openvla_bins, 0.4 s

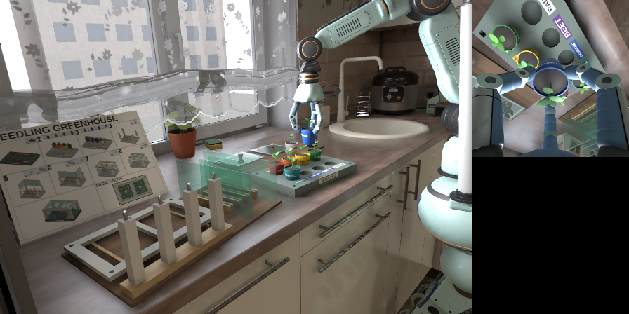R 244 -95 1064, 7 95 29, -52 28 -80, 45, tips 0 -30 146, 26 15 146, -27 16 146. Base. Camera 397, -7 -96 -28

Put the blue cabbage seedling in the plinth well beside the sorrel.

119 188 115 128 138 130 53 128 128 128 128 128 128 128 128 128 128 128 128
